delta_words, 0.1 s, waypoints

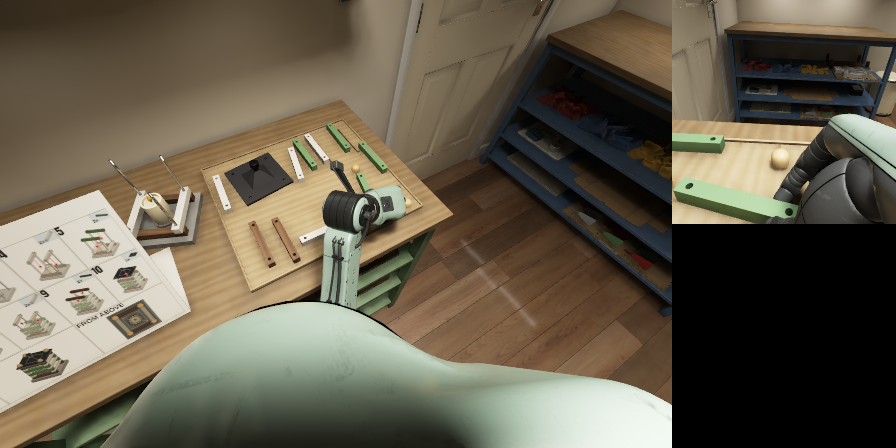R 104 598 465, -13 85 51, 97 0 24, 3, tips 20 40 148, 21 71 150, 8 53 82, -14 48 73. Base. Camera 628, 0 83 55, 100 0 0

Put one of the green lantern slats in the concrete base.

R right 0 tipaway 0 close 3t502516495i503485495m500500496r500501497 B500500500
